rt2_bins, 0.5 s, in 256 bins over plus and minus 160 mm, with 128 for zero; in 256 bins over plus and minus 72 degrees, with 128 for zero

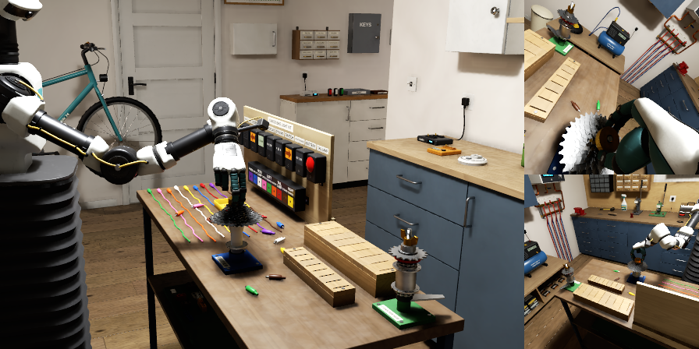R 575 -414 178, 0 1 -100, -4 -100 -1, 34, tips 16 22 124, 23 71 125, 7 71 125, -10 43 56, -22 42 50. Base. Camera 329 -1698 581, 23 94 -25, 97 -23 1

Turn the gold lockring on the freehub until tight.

0 128 127 128 128 127 110 205 129 132 127 128 126 127 128 126 128 128 128 128 128 128 128 128 128 128
